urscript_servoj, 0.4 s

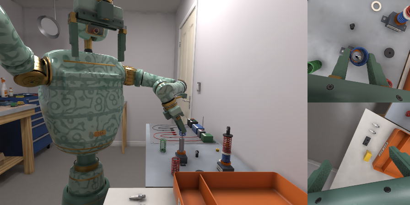R joints 134 32 -102 87 -102 127 -164, 451 -169 1304, 0 0 -100, 11 99 0, 110. L joints 79 48 -84 124 108 -139 0, 432 261 1019, 28 39 -88, 82 -58 0, 32. Torso joints 386. Base. Camera 856 -404 1242, -67 73 -13, 73 68 3
servoj([2.3465, 0.5611, -1.7787, 1.5220, -1.7825, 2.2129, -2.8552]) # right
rq_move(0) # right
servoj([1.3782, 0.8294, -1.4737, 2.1600, 1.8924, -2.4277, -0.0031]) # left
rq_move(180) # left
set_torso([0.386])
set_base([0.000, 0.000, 0.0000])

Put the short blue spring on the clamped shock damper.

servoj([1.3553, 0.8285, -1.4733, 2.1595, 1.8616, -2.4156, -0.0095]) # left
rq_move(252) # left
set_base([0.000, 0.000, 0.0002])
